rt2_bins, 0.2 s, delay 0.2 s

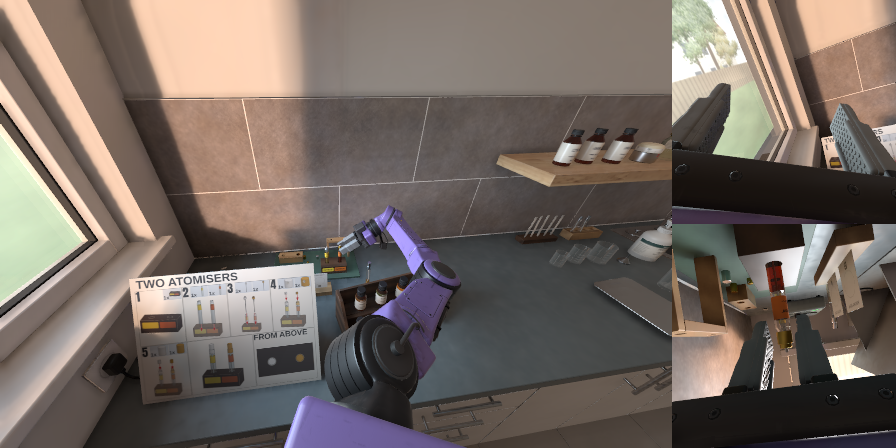R 224 -733 115, 76 39 -52, -45 89 0, 24. L 344 143 593, 53 -82 23, -66 -56 -50, 94. Base. Head -75 33. Camera 73 -86 648, 22 -81 -54, -96 -26 0

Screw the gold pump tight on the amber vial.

0 128 128 149 87 122 156 189 128 128 128 128 128 128 0 128 128 128 128 128
